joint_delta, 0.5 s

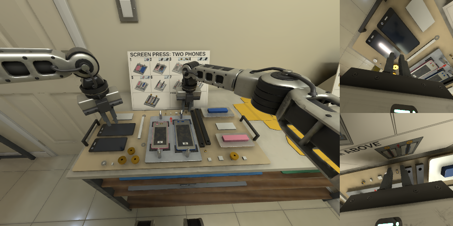R joints 88 11 -98 48 -86 82 -144, 587 -103 845, 0 0 -100, 1 -100 0, 22. L joints 111 48 -110 108 -78 82 -91, 426 204 929, 0 0 -100, 53 -85 0, 14. Torso joints 350. Base. Camera 124 -3 1230, 75 -2 -66, -3 -100 0

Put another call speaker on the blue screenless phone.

R529505473514535503737499 L501500501500501502500500 T499 B500500500
